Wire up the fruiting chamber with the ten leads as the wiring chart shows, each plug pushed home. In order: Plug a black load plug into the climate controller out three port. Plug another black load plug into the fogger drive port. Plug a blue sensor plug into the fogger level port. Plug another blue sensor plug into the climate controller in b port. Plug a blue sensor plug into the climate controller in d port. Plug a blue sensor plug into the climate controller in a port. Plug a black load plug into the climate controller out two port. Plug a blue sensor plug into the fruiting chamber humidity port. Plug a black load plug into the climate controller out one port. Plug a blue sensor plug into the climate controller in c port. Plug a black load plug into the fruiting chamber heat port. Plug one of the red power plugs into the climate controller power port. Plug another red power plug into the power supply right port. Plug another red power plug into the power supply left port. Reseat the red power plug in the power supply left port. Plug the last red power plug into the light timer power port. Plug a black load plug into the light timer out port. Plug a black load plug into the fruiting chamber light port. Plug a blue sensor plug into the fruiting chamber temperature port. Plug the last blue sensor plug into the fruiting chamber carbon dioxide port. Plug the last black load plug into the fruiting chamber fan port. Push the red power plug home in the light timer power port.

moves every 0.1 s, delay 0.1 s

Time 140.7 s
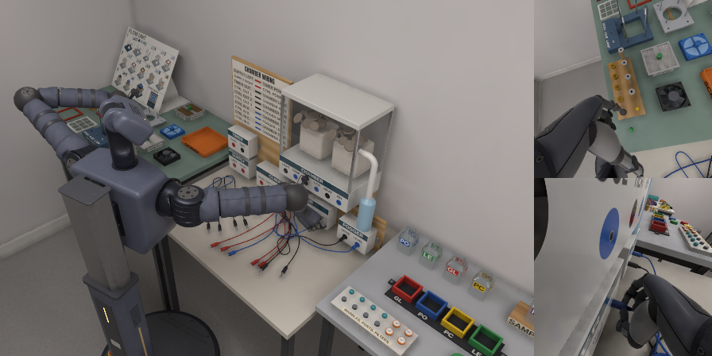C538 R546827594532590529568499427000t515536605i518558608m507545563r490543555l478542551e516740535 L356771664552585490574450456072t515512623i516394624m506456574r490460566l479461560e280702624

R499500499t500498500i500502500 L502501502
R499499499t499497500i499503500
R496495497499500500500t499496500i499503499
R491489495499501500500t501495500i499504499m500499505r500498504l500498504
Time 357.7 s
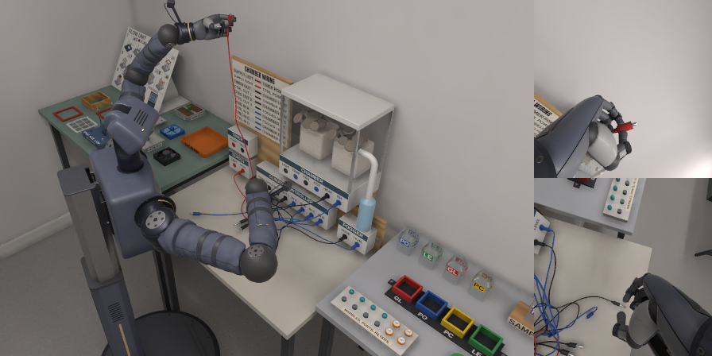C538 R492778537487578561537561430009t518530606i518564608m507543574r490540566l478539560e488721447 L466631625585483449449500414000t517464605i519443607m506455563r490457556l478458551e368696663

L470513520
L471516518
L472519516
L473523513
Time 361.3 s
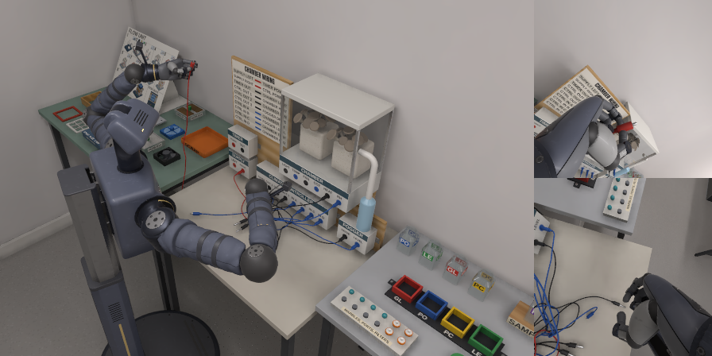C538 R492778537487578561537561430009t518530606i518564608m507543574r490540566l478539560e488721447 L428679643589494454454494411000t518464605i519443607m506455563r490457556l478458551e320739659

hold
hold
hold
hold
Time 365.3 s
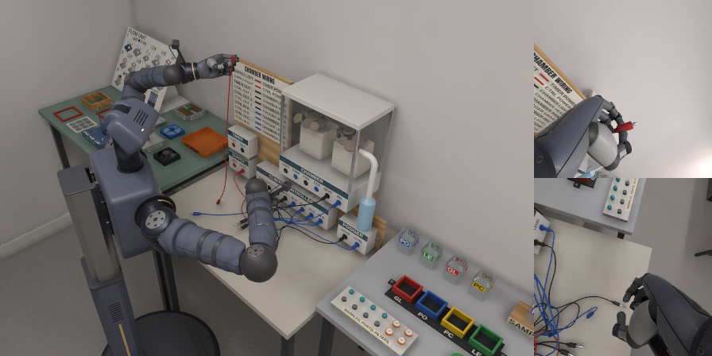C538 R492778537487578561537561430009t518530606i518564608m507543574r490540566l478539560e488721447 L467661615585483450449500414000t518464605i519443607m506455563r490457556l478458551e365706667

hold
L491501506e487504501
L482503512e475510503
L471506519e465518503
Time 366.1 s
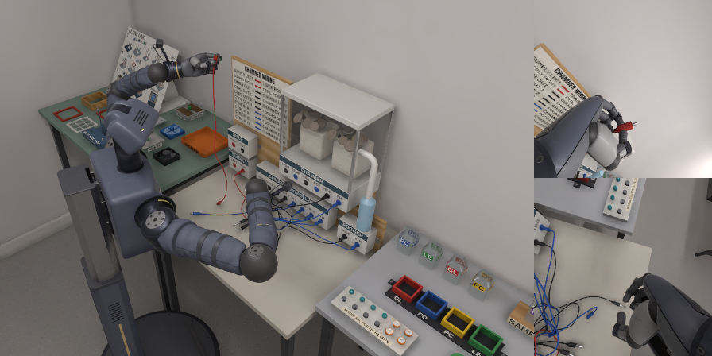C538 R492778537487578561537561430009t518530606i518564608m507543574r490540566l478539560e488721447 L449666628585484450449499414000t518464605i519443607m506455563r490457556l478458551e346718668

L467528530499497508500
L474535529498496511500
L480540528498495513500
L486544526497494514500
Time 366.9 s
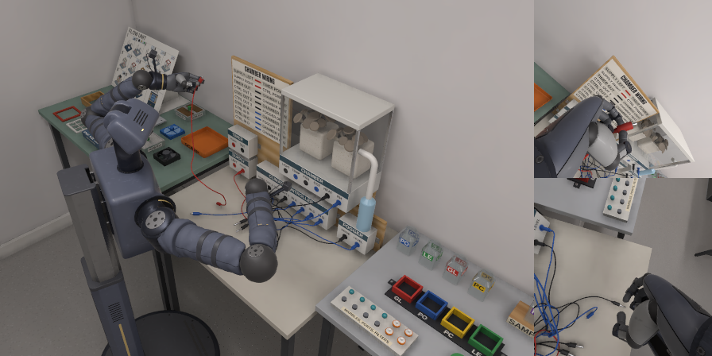C538 R492778537487578561537561430009t518530606i518564608m507543574r490540566l478539560e488721447 L433701651592513464467477408000t518464605i519443607m506455563r490457556l478458551e319739658

L499549519496491518500e498502499
L501549518496490518500
L503549517496490518500
L504550516496489518500
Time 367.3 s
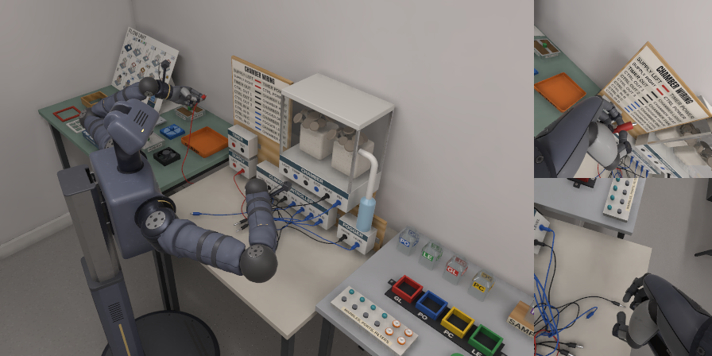C538 R492778537487578561537561430009t518530606i518564608m507543574r490540566l478539560e488721447 L432724660590535474487466407000t518464605i519443607m506455563r490457556l478458551e317741656

L505549515497489517500
L506550513498489516500
L506550513498489515500
L506551512500489514500
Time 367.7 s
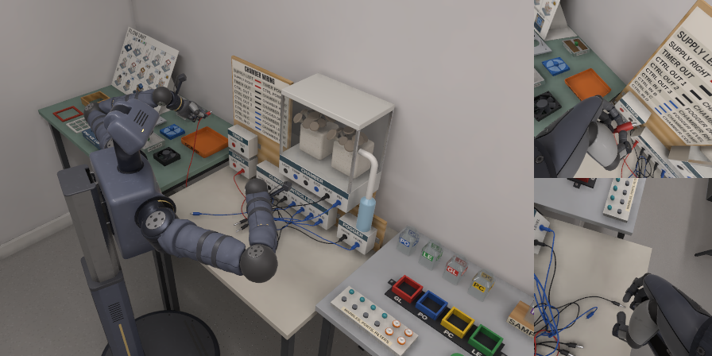C538 R492778537487578561537561430009t518530606i518564608m507543574r490540566l478539560e488721447 L434744666583554485508461408000t518464605i519443607m506455563r490457556l478458551e322737659

L506551511501489514500
L506551509503490514500
L506551508504490514500
Re500500499 L506552507505489514500e540496515
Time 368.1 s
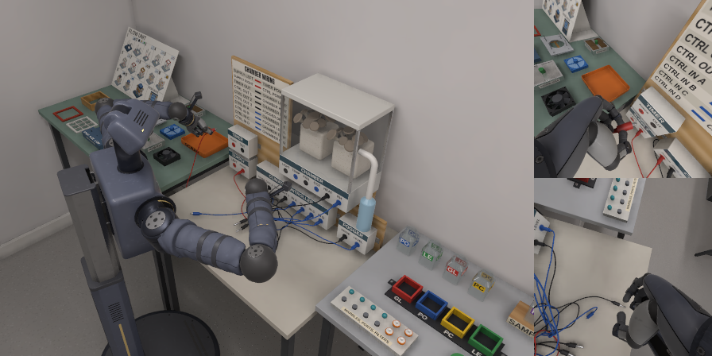C538 R492778537487578561537561430009t518530606i518564608m507543574r490540566l478539560e488721447 L436767672571570498530467411000t518464605i519443607m506455563r490457556l478458551e332734665

L507552507505489514500
L508550508505489514500
L508552508504489514500
L510551510504489513500
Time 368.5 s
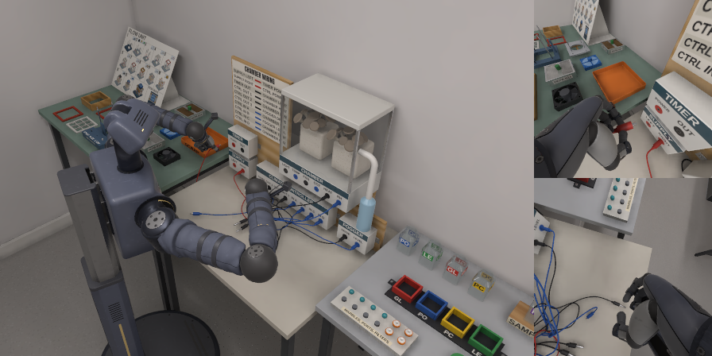C538 R492778537487578561537561430009t518530606i518564608m507543574r490540566l478539560e488721447 L438790676554583514550481415000t518464605i519443607m506455563r490457556l478458551e350734671

L511550511503489512500
L512547512502490509500e548514498
L513543512502492507500
L513535512502495505500
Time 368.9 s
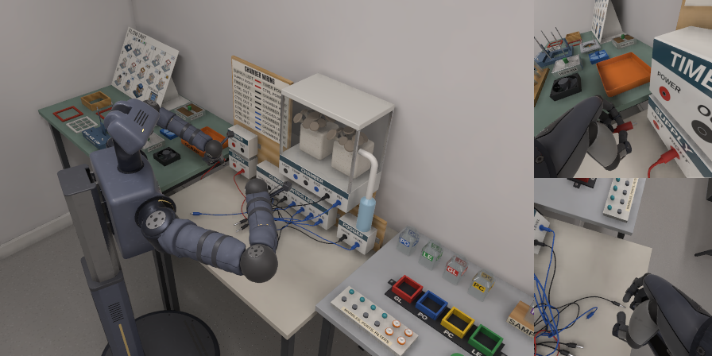C538 R492778537487578561537561430009t518530606i518564608m507543574r490540566l478539560e488721447 L443815682535590526566496425000t518464605i519443607m506455563r490457556l478458551e372740672

L512528511501497503500
L510519509500498502500
L507512507
L504506503
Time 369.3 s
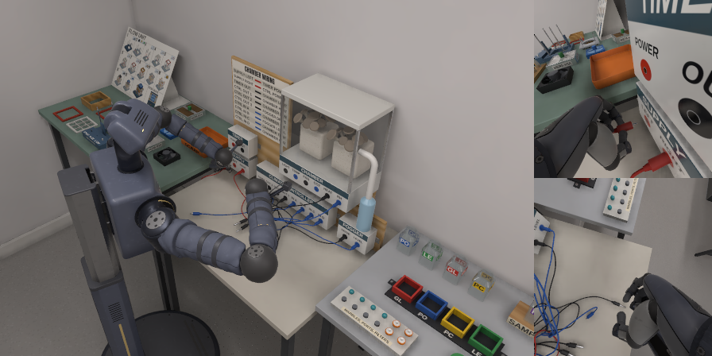C538 R492778537487578561537561430009t518530606i518564608m507543574r490540566l478539560e488721447 L448826686529591528570500428000t518464605i519443607m506455563r490457556l478458551e383746670

hold
hold
hold
hold
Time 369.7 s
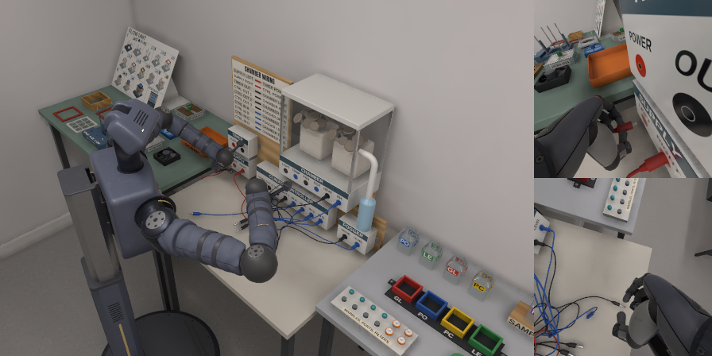C538 R492778537487578561537561430009t518530606i518564608m507543574r490540566l478539560e488721447 L448827687529591528570500428000t518464605i519443607m506455563r490457556l478458551e384746670

hold
hold
hold
hold
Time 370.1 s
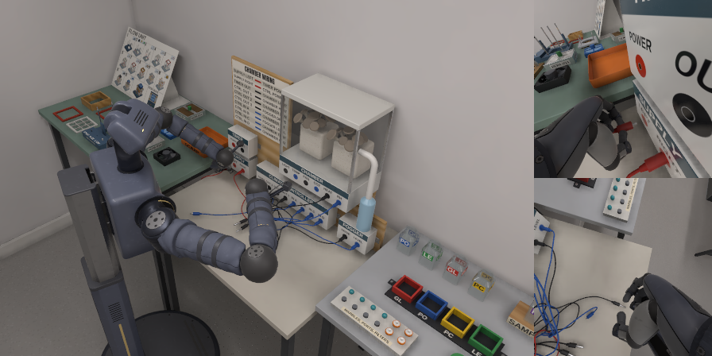C538 R492778537487578561537561430009t518530606i518564608m507543574r490540566l478539560e488721447 L449827687529591528570500428000t518464605i519443607m506455563r490457556l478458551e384746670

hold
hold
hold
hold
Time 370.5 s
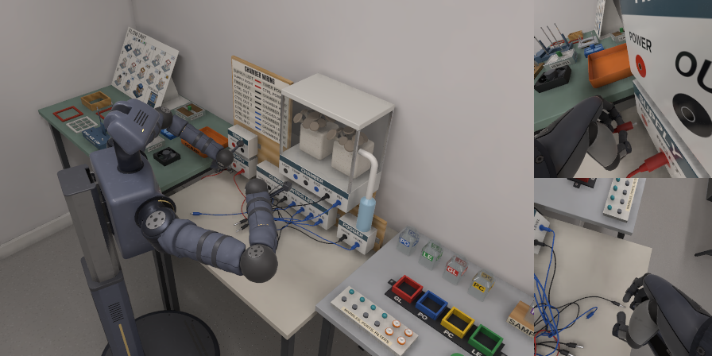C538 R492778537487578561537561430009t518530606i518564608m507543574r490540566l478539560e488721447 L449827687529591528570500428000t518464605i519443607m506455563r490457556l478458551e384746670

hold
hold
hold
hold
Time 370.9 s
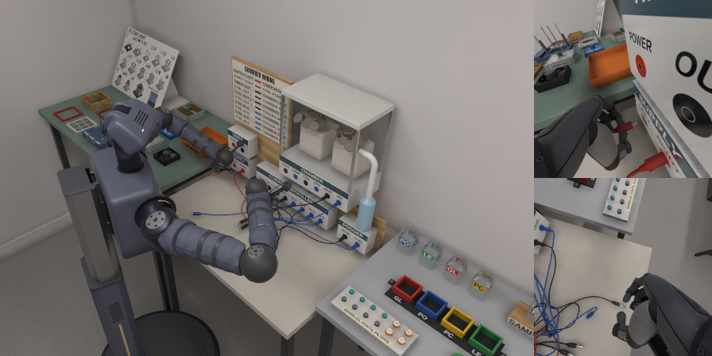C538 R492778537487578561537561430009t518530606i518564608m507543574r490540566l478539560e488721447 L448827687529591528570500428000t518464605i519443607m506455563r490457556l478458551e384746670

hold
hold
hold
hold
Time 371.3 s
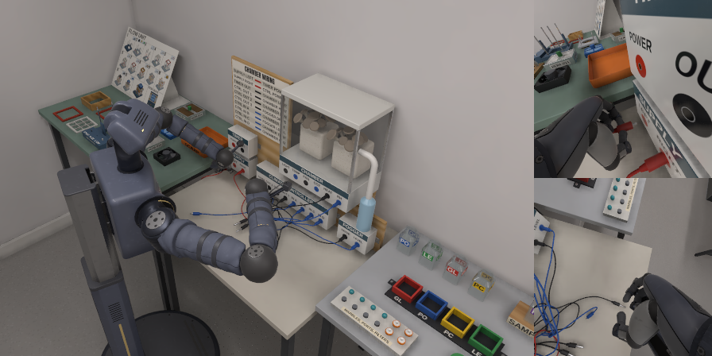C538 R492778537487578561537561430009t518530606i518564608m507543574r490540566l478539560e488721447 L448827687529591528570500428000t518464605i519443607m506455563r490457556l478458551e384746670

hold
hold
hold
hold
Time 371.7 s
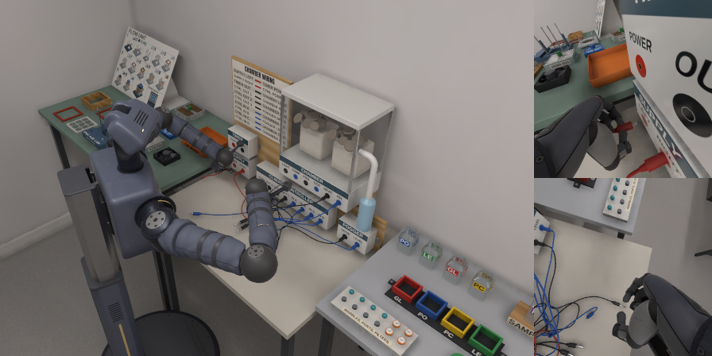C538 R492778537487578561537561430009t518530606i518564608m507543574r490540566l478539560e488721447 L448827687529591528570500428000t518464605i519443607m506455563r490457556l478458551e384746670

hold
hold
hold
hold
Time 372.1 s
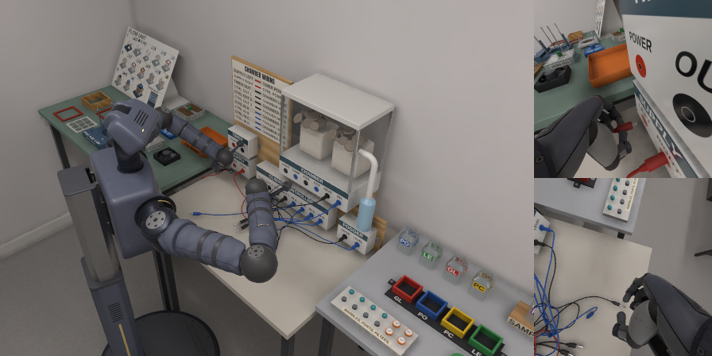C538 R492778537487578561537561430009t518530606i518564608m507543574r490540566l478539560e488721447 L448827687529591528570500428000t518464605i519443607m506455563r490457556l478458551e384746670

hold
hold
hold
hold
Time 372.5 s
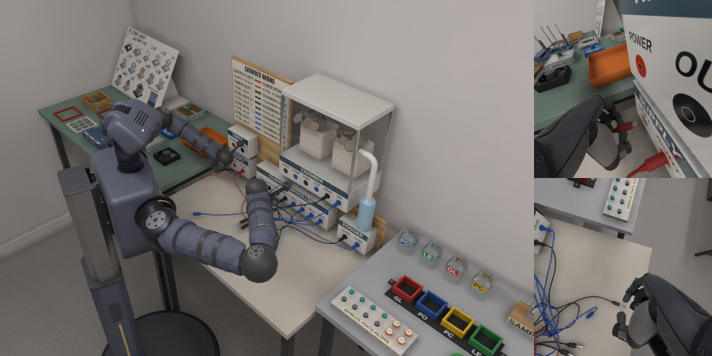C538 R492778537487578561537561430009t518530606i518564608m507543574r490540566l478539560e488721447 L448827687529591528570500428000t518464605i519443607m506455563r490457556l478458551e384746670

hold
hold
hold
hold
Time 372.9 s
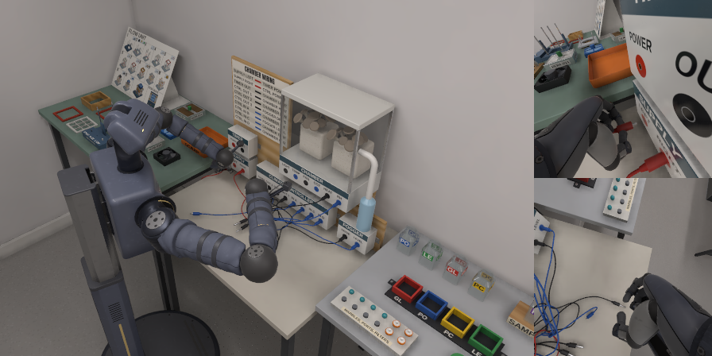C538 R492778537487578561537561430009t518530606i518564608m507543574r490540566l478539560e488721447 L449827687529591528570500428000t518464605i519443607m506455563r490457556l478458551e384746670

hold
hold
hold
hold
hold
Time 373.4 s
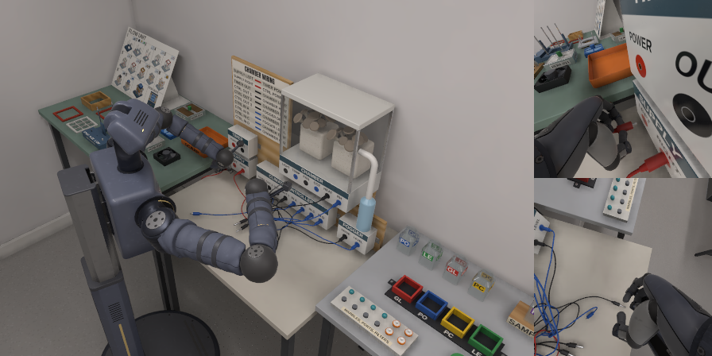C538 R492778537487578561537561430009t518530606i518564608m507543574r490540566l478539560e488721447 L448827687529591528570500428000t518464605i519443607m506455563r490457556l478458551e384746670

hold
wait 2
L498492497500501499500
L495482492499503497500
L492471487499504496500
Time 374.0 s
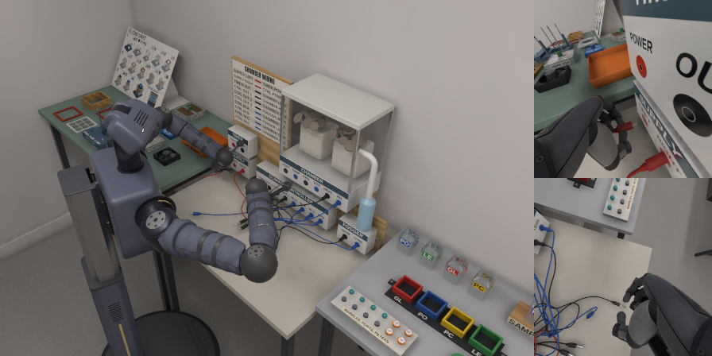C538 R493778537487578561537561430009t518530606i518564608m507543574r490540566l478539560e488721447 L448826686530591528569500428000t518464605i519443607m506455563r490457556l478458551e384746670

L490463483499505495500
L490457481498507493500
L490454481498508492500
L492452482498509491500
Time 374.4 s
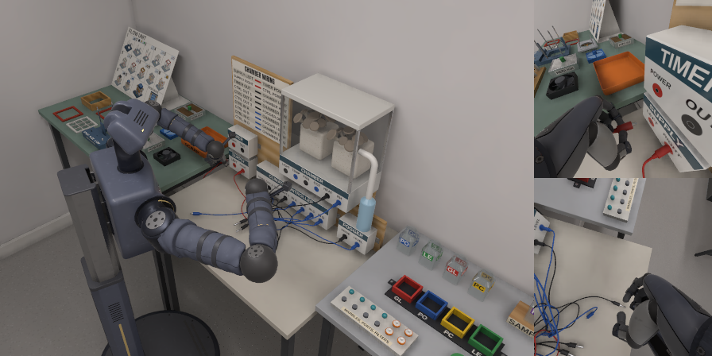C538 R492778537487578561537561430009t518530606i518564608m507543574r490540566l478539560e488721447 L445810679539589523563493422000t518464605i519443607m506455563r490457556l478458551e372740672

L494452482497509490500
L496452483496509489500
L497451484496510488500e465488495
L499451484495510487500
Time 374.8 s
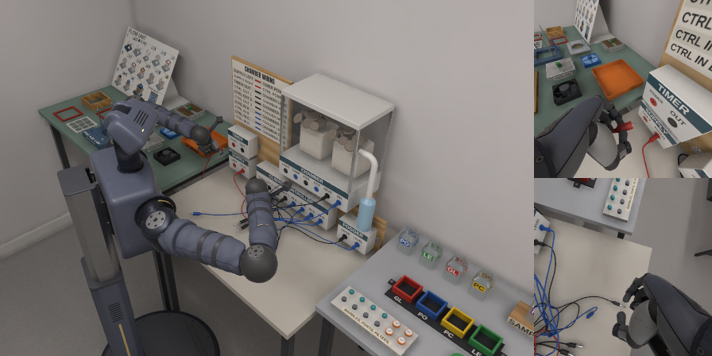C538 R492778537487578561537561430009t518530606i518564608m507543574r490540566l478539560e488721447 L442789671555583514550481415000t518464605i519443607m506455563r490457556l478458551e356734672

L500451485495510487500
L501452485495510488500
L502452484496510488500
L503452483497510487500
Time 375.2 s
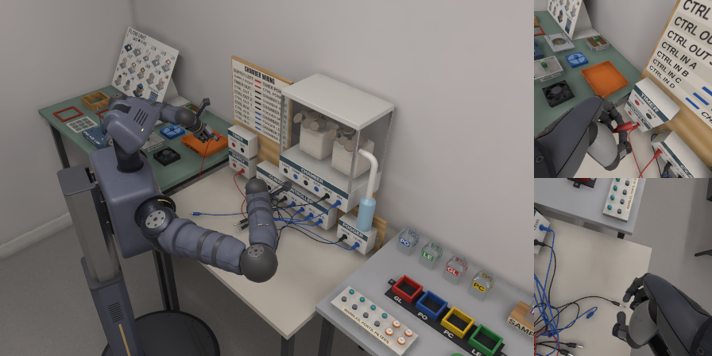C538 R492778537487578561537561430009t518530606i518564608m507543574r490540566l478539560e489721447 L443767664570571499532467411000t518464605i519443607m506455563r490457556l478458551e343731669

L503452483498509487500
L503452481500509487500
L504453480502509487500
L505453480503510486500
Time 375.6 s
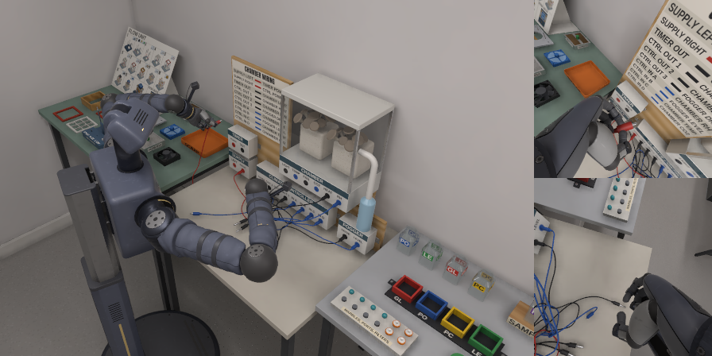C538 R492778537487578561537561430009t518530606i518564608m507543574r490540566l478539560e489721447 L444745655582556487512461409000t518464605i519443607m506455563r490457556l478458551e337730667

L505454479503510485500
L505455478503510485500
L506455478503510484500
L508455478504510484500
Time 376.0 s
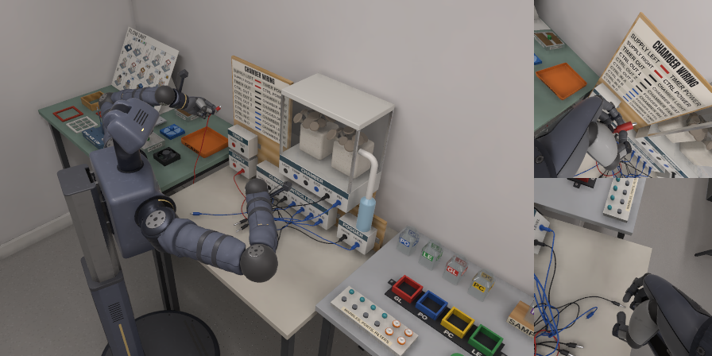C538 R492778537487578561537561430009t518530606i518564608m507543574r490540566l478539560e489721447 L447725646589539476490465407000t518464605i519443607m506455563r490457556l478458551e336729667

L509455477504509484500
L510456476503509483500e508489501
L511457474503509482500
L512458473504508482500
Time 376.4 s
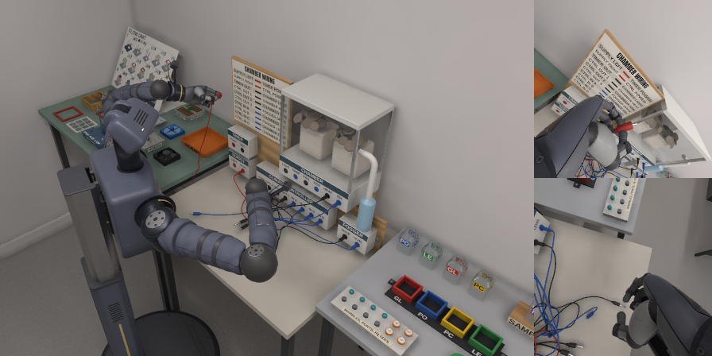C538 R492778537487578561537561430009t518530606i518564608m507543574r490540566l478539560e489721447 L450707637592521467472474408000t518464605i519443607m506455563r490457556l478458551e339725668

L514460473505507483500
L517462471504507484500
L520464469503506485500
L522467468502505487500
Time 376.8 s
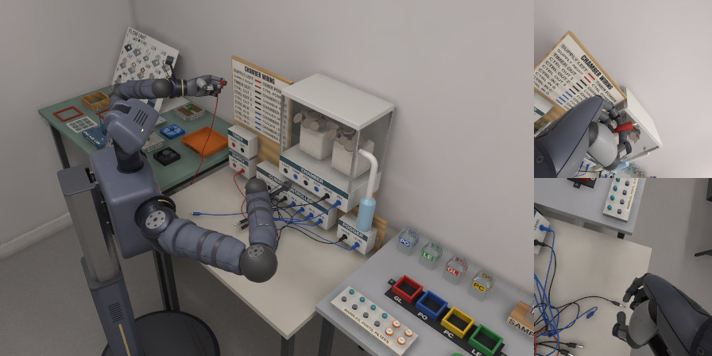C538 R492778537487578561537561430009t518530606i518564608m507543574r490540566l478539560e489721447 L457686623589498455455491411000t518464605i519443607m506455563r490457556l478458551e349719669

L522471467500504490500e542476497
L520477470500502493500e539476494
L518483474500501496500e535480493
L514488480499501498500e527485493
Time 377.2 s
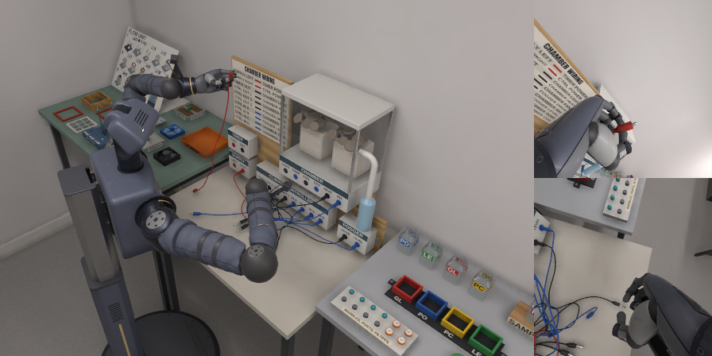C538 R492778537487578561537561430009t518530606i518564608m507543574r490540566l478539560e489721447 L466673609585485450449500414000t518464605i519443607m506455563r490457556l478458551e367709668

L509492486
L504496494500500499500
hold
hold
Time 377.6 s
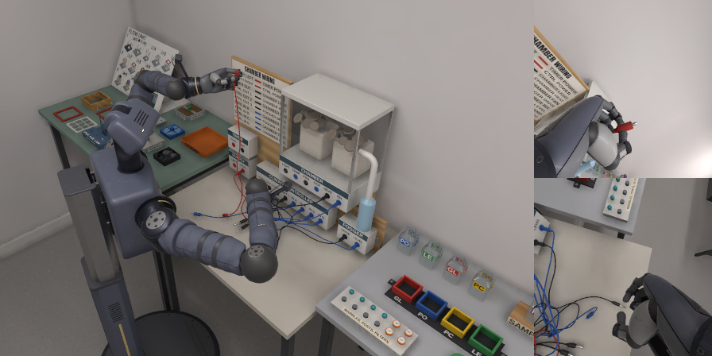C538 R493778537487578561537561430009t518530606i518564608m507543574r490540566l478539560e488721447 L471669602584483449448500414000t518464605i519443607m506455563r490457556l478458551e376704666

hold
hold
L500500499
hold
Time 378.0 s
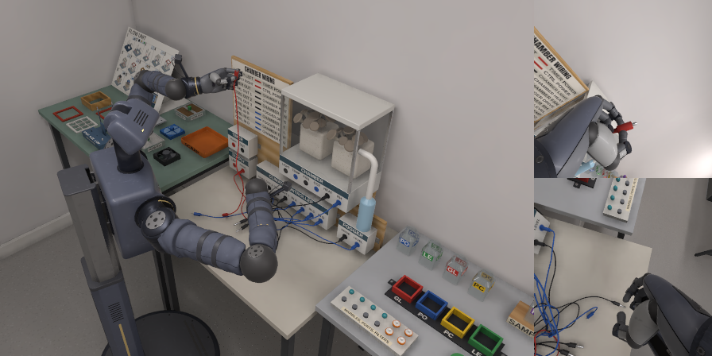C538 R492778537487578561537561430009t518530606i518564608m507543574r490540566l478539560e488721447 L471669602584483449448500414000t518464605i519443607m506455563r490457556l478458551e376704666

hold
hold
hold
hold
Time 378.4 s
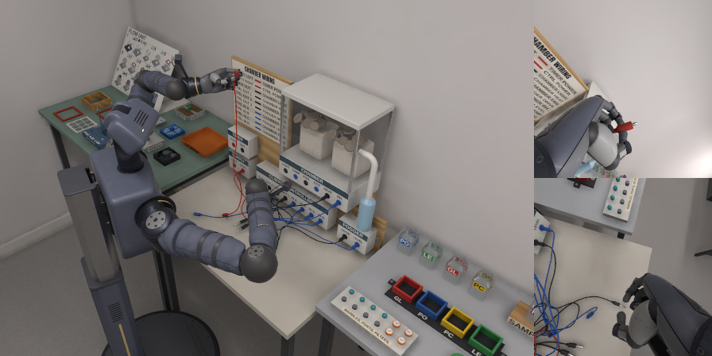C538 R492778537487578561537561430009t518530606i518564608m507543574r490540566l478539560e488721447 L471669602584483449448500414000t518464605i519443607m506455563r490457556l478458551e376704666

hold
L500500500
hold
hold
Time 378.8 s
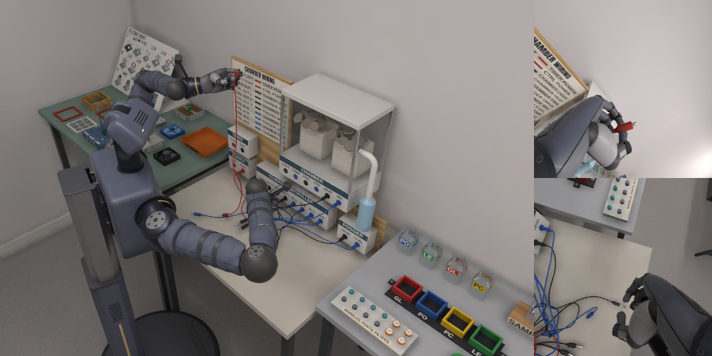C538 R492778537487578561537561430009t518530606i518564608m507543574r490540566l478539560e488721447 L471669602584483449448500414000t518464605i519443607m506455563r490457556l478458551e376704666

hold
hold
hold
hold
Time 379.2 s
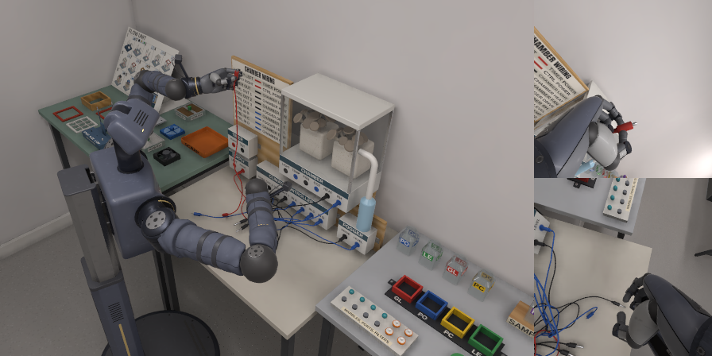C538 R492778537487578561537561430009t518530606i518564608m507543574r490540566l478539560e488721447 L471669602584483449448500414000t518464605i519443607m506455563r490457556l478458551e376704666

hold
hold
hold
hold
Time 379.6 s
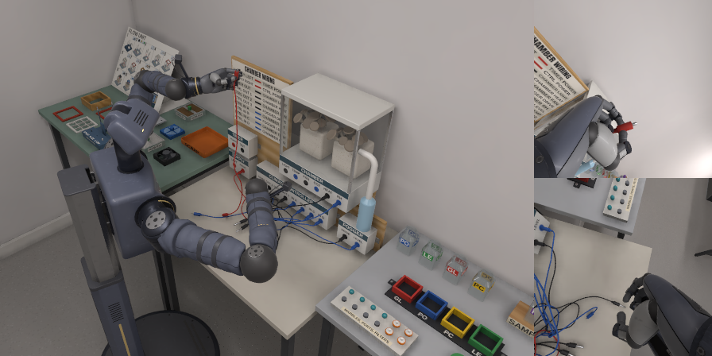C538 R492778537487578561537561430009t518530606i518564608m507543574r490540566l478539560e488721447 L471669602584483449448500414000t518464605i519443607m506455563r490457556l478458551e376704666

L505508500500497503500
L510517499500495507500
L516526498500493511500
L520532498499491514500
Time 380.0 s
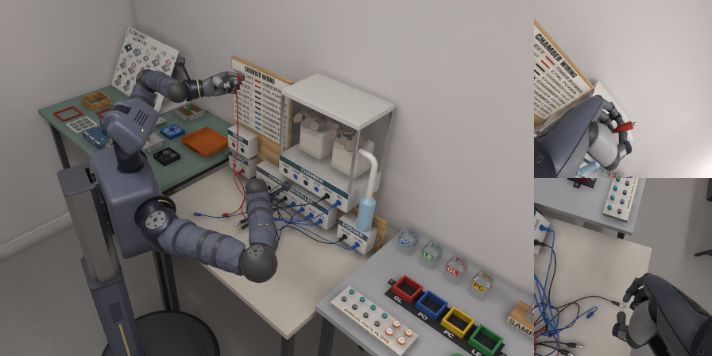C538 R492778537487578561537561430009t518530606i518564608m507543574r490540566l478539560e488721447 L473672602587487452452498412000t518464605i519443607m506455563r490457556l478458551e378703665

L522536498499490516500e524487489
L522539499499490516500e525487487
L519539502498490516500
L517540505497489517500
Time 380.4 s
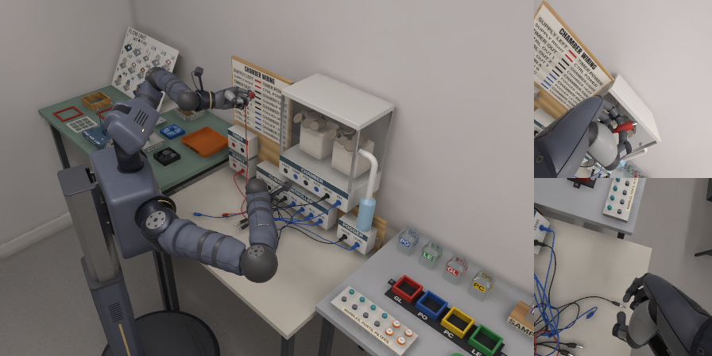C538 R492778537487578561537561430009t518530606i518564608m507543574r490540566l478539560e488721447 L482689602593506465466487407000t518464605i519443607m506455563r490457556l478458551e388698660

L515541508497488518500
L512541511496487518500
L509540515496487517500
L506539517496487516500
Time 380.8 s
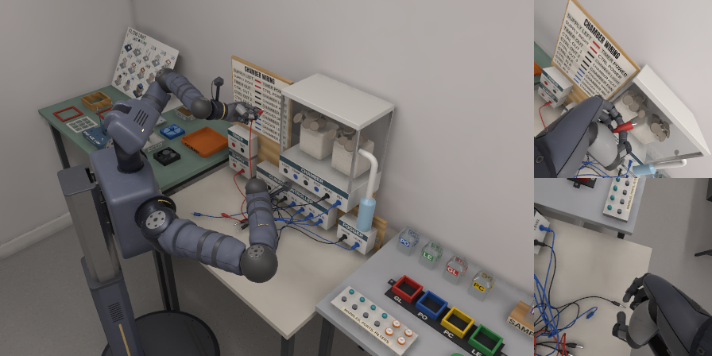C538 R492778537487578561537561430009t518530606i518564608m507543574r490540566l478539560e489721447 L489710607593532483491475404000t518464605i519443607m506455563r490457556l478458551e399698656

L502539520495487516500
L499538521495487515500
L495538522495487514500e506508501
L492537522496487512500e503508502
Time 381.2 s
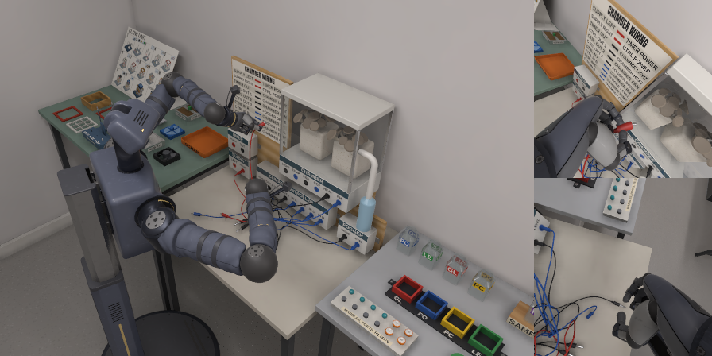C538 R492778537487578561537561430009t518530606i518564608m507543574r490540566l478539560e489721447 L490728616585552497516469406000t518464605i519443607m506455563r490457556l478458551e405701655

L489536523497488511500e499504502
L486536524497488511500e496500502
L484534524498488510500e494496502
L482533523499488510500e495497502
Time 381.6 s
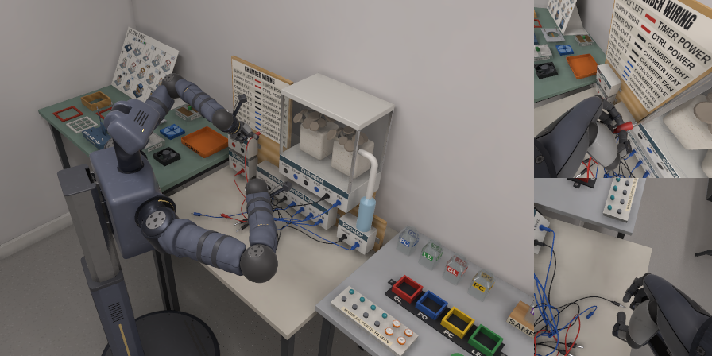C538 R492778537487578561537561430009t518530606i518564608m507543574r490540566l478539560e488721447 L484744627575566509538469413000t518464605i519443607m506455563r490457556l478458551e404703656

L480532523499489509500e495504505
L480533524498490509500e494511508
L480534524498490509500e494508507
L481533524498491508500e494503504
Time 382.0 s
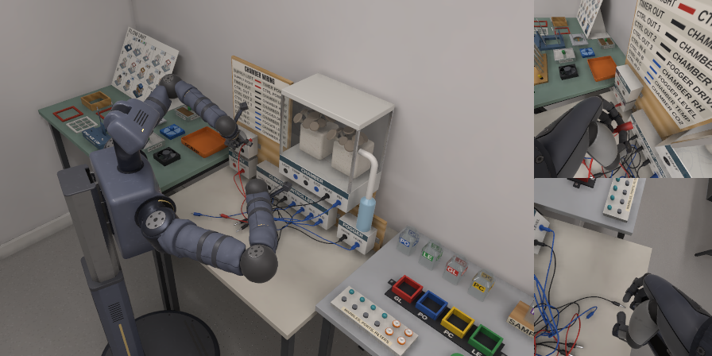C538 R492778537487578561537561430009t518530606i518564608m507543574r490540566l478539560e488721447 L476757636564574518554473420000t518464605i519443607m506455563r490457556l478458551e402705658

L481532523499492507500e493506506
L480532523499493507500
L480533523499494507500
L480534524500495507500
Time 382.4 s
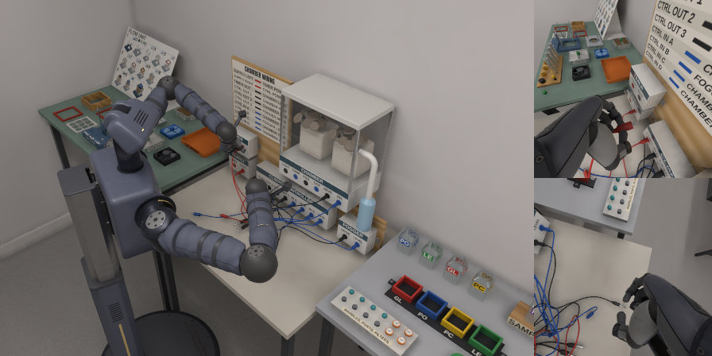C538 R492778537487578561537561430009t518530606i518564608m507543574r490540566l478539560e488721447 L466774648552582524567479429000t518464605i519443607m506455563r490457556l478458551e398708661

L480534524500496507500
L480534523500497506500
L481534524501497506500
L482534524501498506500
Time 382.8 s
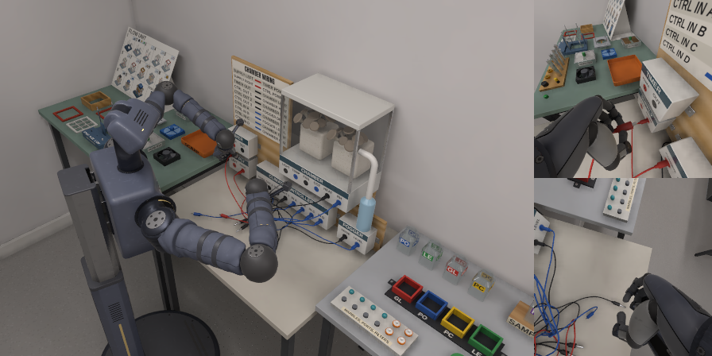C538 R492778537487578561537561430009t518530606i518564608m507543574r490540566l478539560e489721447 L457789659542587527573486433000t518464605i519443607m506455563r490457556l478458551e394716665

L484534525501499506500
L485534526501500505500
L487535526501501505500
L489536526501503505500e492524505
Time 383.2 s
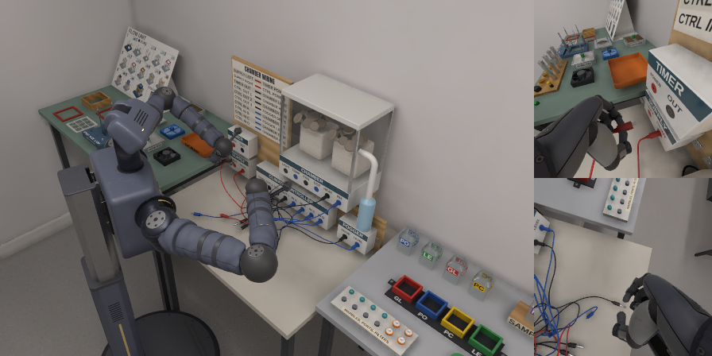C538 R492778537487578561537561430009t518530606i518564608m507543574r490540566l478539560e488721447 L450804670534590528574493433000t518464605i519443607m506455563r490457556l478458551e391723668

L492535526501504504500e493526504
L495533526501504503500e492526504
L499529523501503503500e496524501
L501524519501502502500
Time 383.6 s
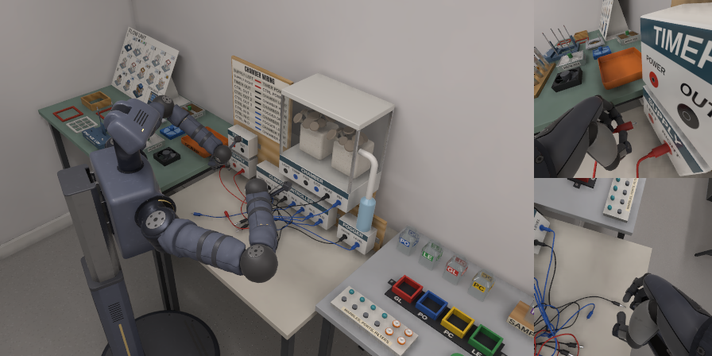C538 R492778537487578561537561430009t518530606i518564608m507543574r490540566l478539560e488721447 L447820681530591528571499429000t518464605i519443607m506455563r490457556l478458551e387733670

L504517513
L505511508501501500500
L503506504
hold
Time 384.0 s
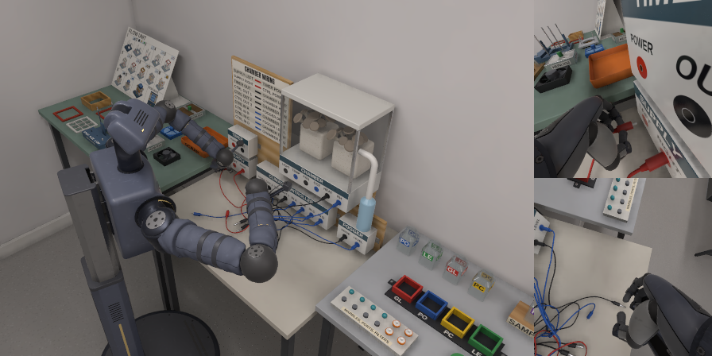C538 R492778537487578561537561430009t518530606i518564608m507543574r490540566l478539560e488721447 L449827687529591528569500428000t518464605i519443607m506455563r490457556l478458551e389739669

hold
hold
L503501503501498499500
L506503506501496498500
